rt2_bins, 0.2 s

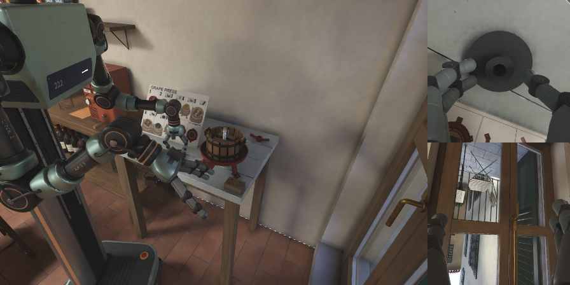R 554 -263 325, 78 -5 -62, 0 100 -8, 126, tips 0 -75 146, 12 74 147, -12 74 147. L 349 326 45, 0 0 -100, -100 -5 0, 55, tips 0 37 145, 12 -36 146, -12 -36 146. Base. Camera 594 -681 730, -4 85 -53, 100 6 2

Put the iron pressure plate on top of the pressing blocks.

0 128 128 128 128 128 128 0 128 128 128 128 128 128 128 128 128 128 129 119 128 128 128 160 128 126 128 128 130 128 128 130 128 128 128 128
